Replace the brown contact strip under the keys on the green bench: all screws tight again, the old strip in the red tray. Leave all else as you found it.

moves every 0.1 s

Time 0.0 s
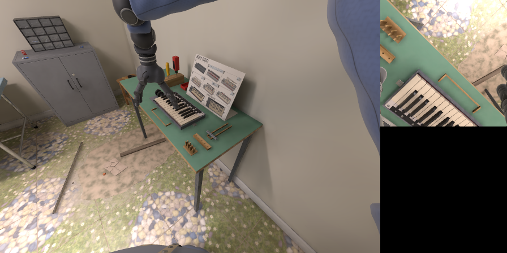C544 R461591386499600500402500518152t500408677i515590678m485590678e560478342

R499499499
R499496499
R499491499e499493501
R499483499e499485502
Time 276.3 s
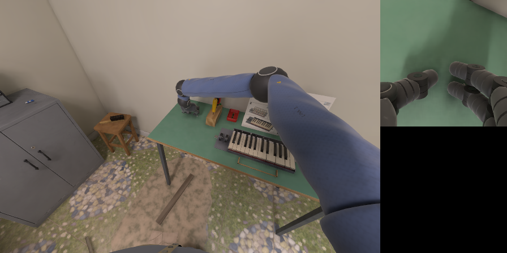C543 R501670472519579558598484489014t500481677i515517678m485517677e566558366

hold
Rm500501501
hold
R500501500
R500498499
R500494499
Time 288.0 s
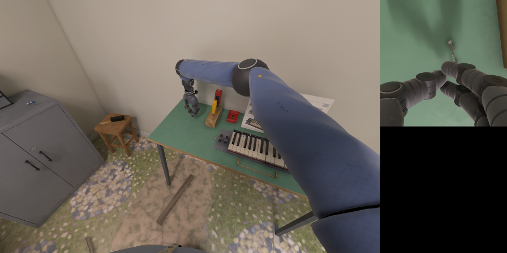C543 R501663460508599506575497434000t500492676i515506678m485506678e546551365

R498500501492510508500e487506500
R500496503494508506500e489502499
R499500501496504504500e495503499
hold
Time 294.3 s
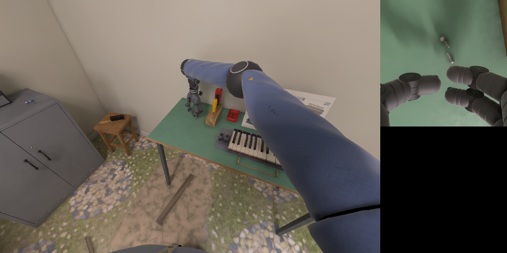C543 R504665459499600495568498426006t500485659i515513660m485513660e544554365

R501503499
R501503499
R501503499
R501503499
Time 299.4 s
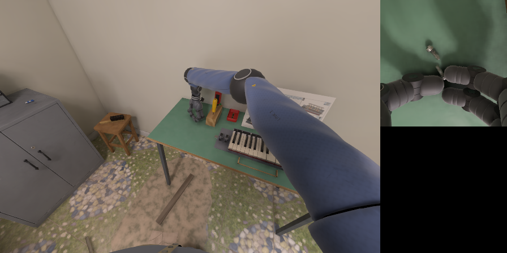C543 R507676458499600495568497426000t500489658i515510660m485509660e548560365

R499495500
R499493500
R499493500
R499494500
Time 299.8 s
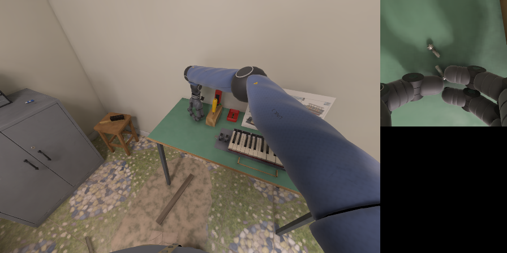C543 R507673458499600495568498426000t500489658i515510660m485509660e549558365

R499494500
R499494500
R499494500
R499496500
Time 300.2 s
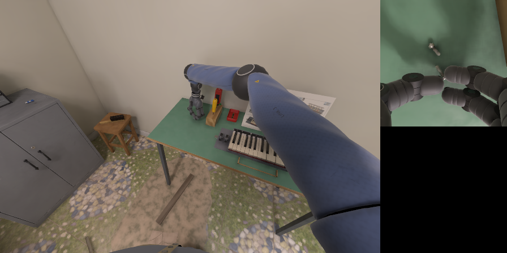C543 R507671458499600495568498426000t500489658i515510660m485509660e549556365

hold
hold
R498495492500501500500
R496489483500503499500
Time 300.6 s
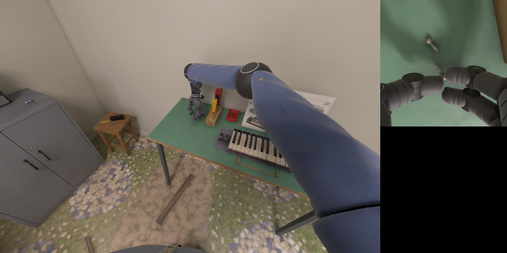C543 R507669455499600495567497426000t500489658i515510660m485509660e552555365

R498486476500508499500
R498487469501513500500e549478498
R501490466502520500500e553478495
R504492464502526499500e552484493
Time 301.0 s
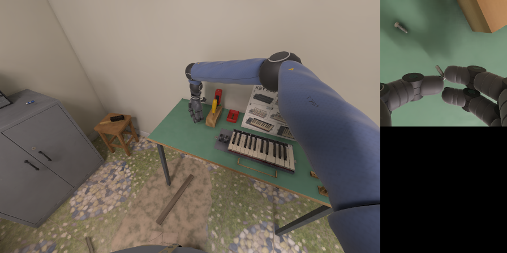C543 R507665442500600499547499411000t500489658i515510660m485509660e570545365

R509496463501528499500e547487492
R515492467501529500500e546486491
R521495471500528500500e544491490
R527496475499526500500e540488489
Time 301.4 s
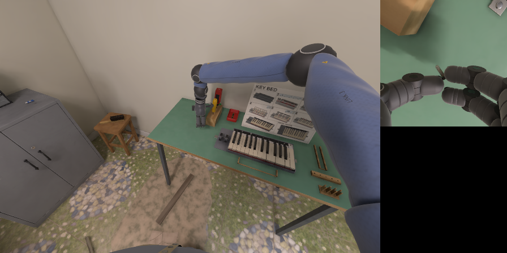C543 R515662429500600501505501400000t500489658i515510660m485509660e589540362

R531495480499524500500e542490487
R532496484499523501500e541497487
R534497488499522500500e541502486
R535497491499520500500e535494486
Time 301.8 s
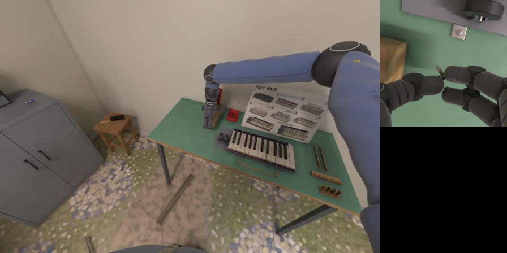C543 R530660422500600501471501404000t500489658i515510660m485509660e605538357

R536499495499518500500e530487486
R535497501499516500500e527490487
R536498505499514500500
R535499509500512500500
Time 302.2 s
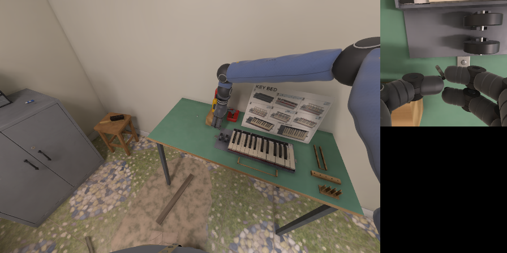C543 R547659424500600500449500414000t500489658i515510660m485509660e615535352

R535500511500510500500
R534500510500510500500
R535501508500511500500
R535501505501511502500
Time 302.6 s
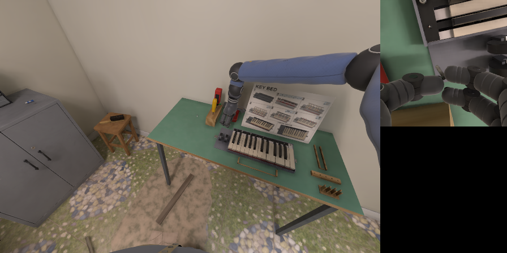C543 R562660428499600500435499424000t500489658i515510660m485509660e623537348

R536501502502512504500
R537501498502512505500e540506475
R536502494502512507500e544508470
R534502492503511509500e549512464
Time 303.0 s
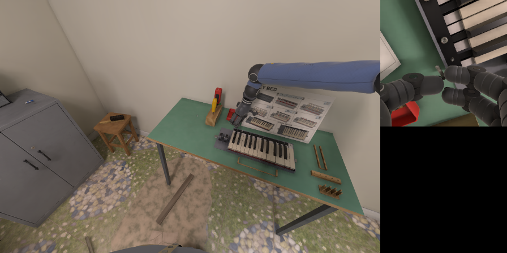C543 R579660427489599504423494437000t500489658i515510660m485509660e639539339

R533502490504509511500e554518457
R532501489505506513500e553525453
R529501488505503514500e551523451
R525501489506501515500
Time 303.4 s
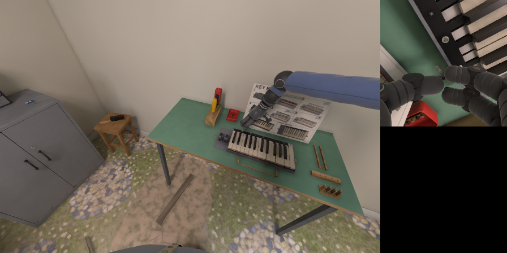C543 R592661423471595512420483443000t500489658i515510660m485509660e659548321

R522500489506500515500
R522500488506500515500
R521499489506499515500
R521500489506498515500
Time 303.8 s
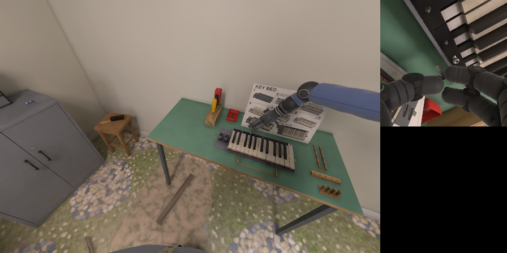C543 R602661419451585520425471440000t500489658i515510660m485509660e674556303

R521501489506499515500
R520501490507499515500
R520501489507499515500
R521501489506499515500
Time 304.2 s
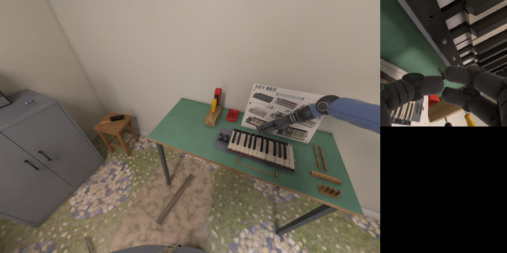C543 R611661414434570526434461436000t500489658i515510660m485509660e682564288

R520501488505497514500
R517501486505495513500
R514501485504494511500
R509501485503492509500
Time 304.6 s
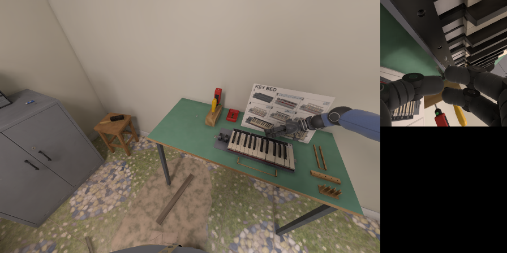C543 R618661408421556524447455428000t500489658i515510660m485509660e685569280

R506501486502492507500e500501501
R503501487501493505500
R501500493501495503500
hold
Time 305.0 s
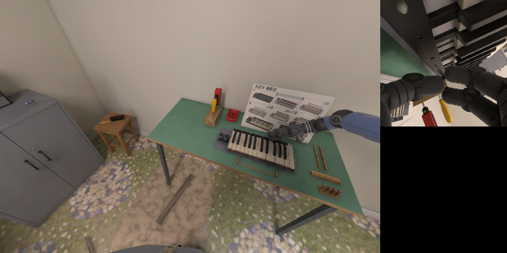C543 R620661404415550518456453423000t500489658i515510660m485509660e685569281

R499500500
hold
R499500500
R500502500
R500503500
R500504500
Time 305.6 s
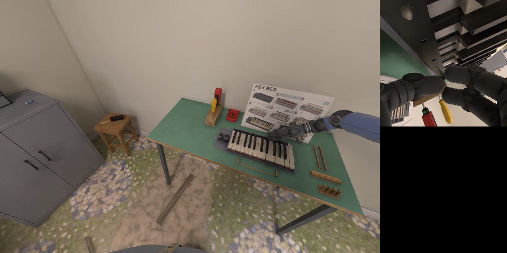C543 R620662404415550518456453423000t500489658i515510660m485509660e685569281

R500504500
hold
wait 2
R499500500
R499501500
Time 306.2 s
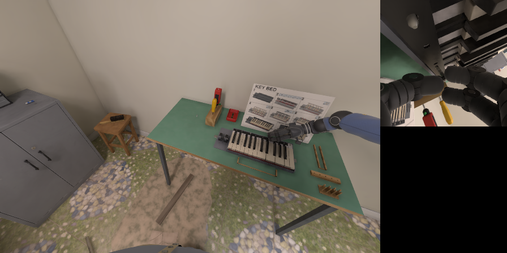C543 R620663404415550518456453423000t500489658i515510660m485509660e685569281

R498502499
hold
hold
R499500500
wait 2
R499500500
R499501500
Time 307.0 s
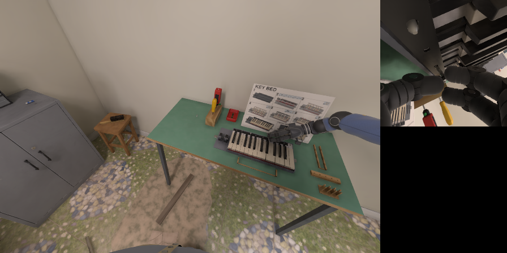C543 R620664403415550518456453423000t500489658i515510660m485509660e685570281

hold
hold
R500500499
hold
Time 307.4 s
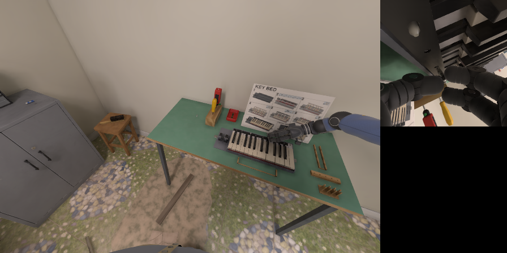C543 R620664403415550518456453423000t500489658i515510660m485509660e685570281

R499500500
hold
hold
R500500500
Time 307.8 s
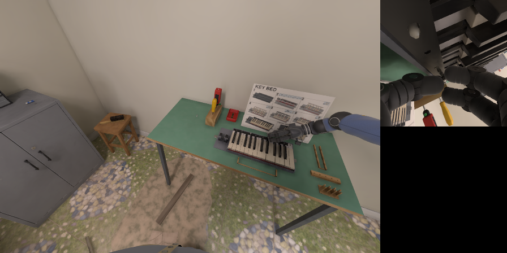C543 R620664403415550518456453423000t500489658i515510660m485509660e685570281

hold
R500500500
R501500500
R501500500
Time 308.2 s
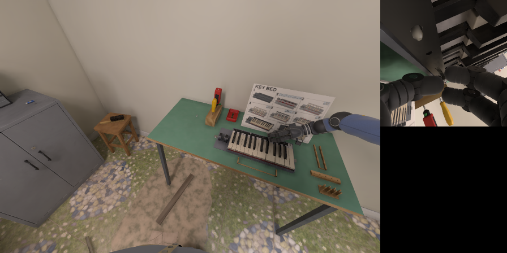C543 R621665403415550518456453423000t500489658i515510660m485509660e685570281

R501500500
hold
hold
hold
hold
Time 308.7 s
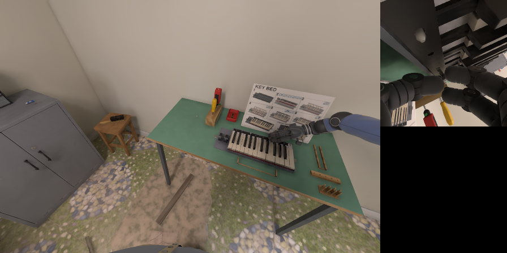C543 R622665403415550518456453423000t500489658i515510660m485509660e685570281

R500499500
hold
R500500500
R500500500t500501500i500497499
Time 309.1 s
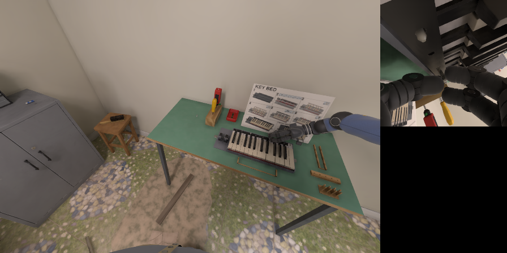C543 R622665403415550518456453423000t500489658i515510660m485509660e685570281

hold
hold
Ri500499499
Rt500500499i500500499
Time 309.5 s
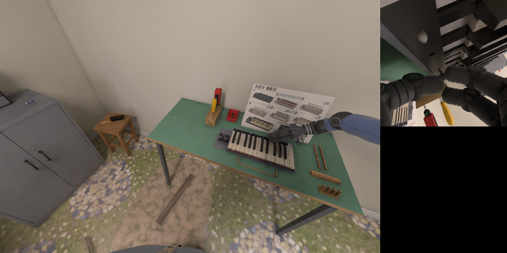C543 R622665403415550518456453423000t500489658i515510660m485509660e685570281

Rt500498500i500502500m500502500
Rt500497500i500503500m500503500
Rt500496500i500505500m500505500
Rt500495500i500505500m500506500
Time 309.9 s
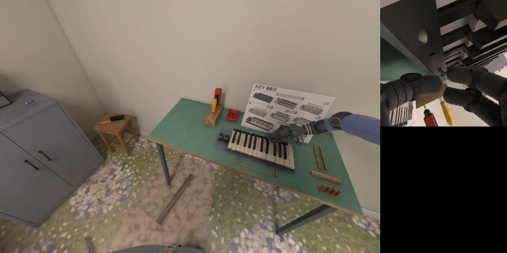C543 R622665403415550518456453423004t500486658i515513660m485511660e685570281

Rm500505500
hold
hold
hold
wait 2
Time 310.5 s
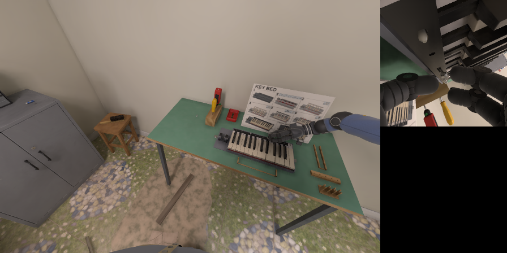C543 R622665403415550518456453423012t500482658i515517660m485516660e685570281

R504495499
R507489497
R501480496498502498500
R490473495497504495500
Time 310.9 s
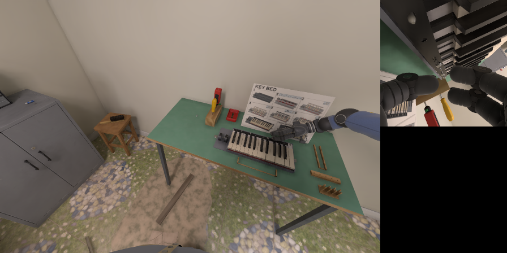C543 R623658402417552519454453425012t500482658i515517660m485516660e686567279

R479478497494506491500
R471487502492509488500
R468494505490511486500e500487504
R469495506490511486500
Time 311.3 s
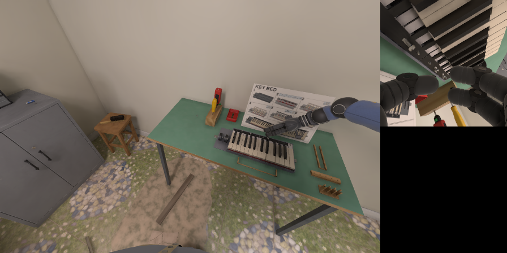C543 R611653403431569522435455439012t500482658i515517660m485516660e687561277

R469496506490510486500
R469497506490511485500
R469496507491511485500
R468496506491510485500
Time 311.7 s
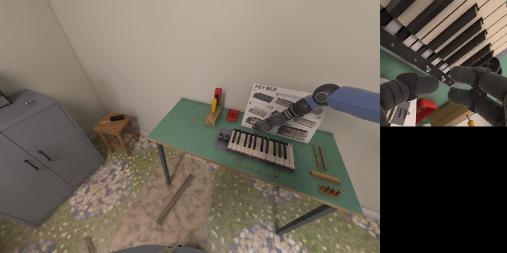C543 R599652405451585521417463458012t500482658i515517660m485516660e683556287

R468497507490511485500e480483540
R468497507490511486500e475482544
R467497507490511486500e470483545
R465499507490512486500e463484550
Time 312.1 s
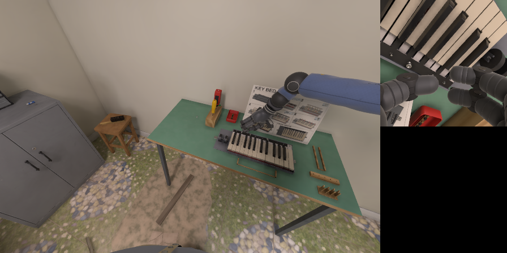C543 R585653408474595515405477478012t500482658i515517660m485516660e671549307

R463500508490513486500
R460498511490514487500
R455501512490516488500
R451503513491517489500e443493550
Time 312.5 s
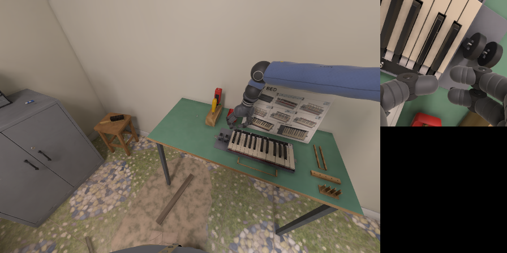C543 R567652412493600505400493503012t500482658i515517660m485516660e649544331

R448505513494518492500e443484543
R448506513496518495500e446473534
R449505513498518498500e450472527
R450506514500518499500e456485522
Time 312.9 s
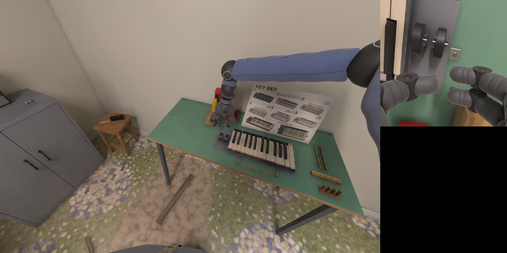C543 R545654417500600500405501530012t500482658i515517660m485516660e622534348

R450507515501516500500e462501519
R451508517501515501500e461498517
R452507519501514501500e459498516
R451506520502512500500e462506514
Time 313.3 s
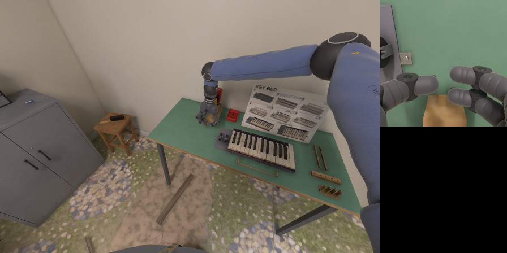C543 R524658425500600500414500551012t500482658i515517660m485516660e601533357

R452507521503510500500e463512513
R453507523503508500500e461513512
R459508528503508500500e462514510
R465509535503508500500e459516509
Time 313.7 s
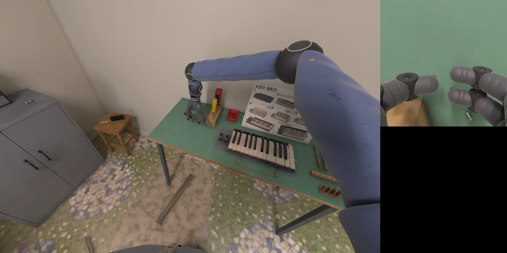C543 R505661437501600503422499563012t500482658i515517660m485516660e580539363

R483509542503505500500e466514506
R500510547502503500500e471514504
R513509546
R519509542
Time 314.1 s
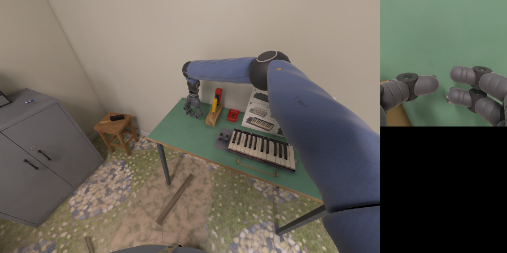C543 R505665456500600504425498566012t500482658i515517660m485516660e562546365

R519508535
R517508529
R514509523
R512508519
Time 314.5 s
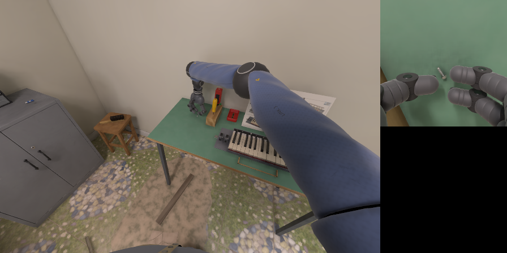C543 R512668468500600504425497566012t500482658i515517660m485516660e549555365

R508506512
R503502505
hold
hold
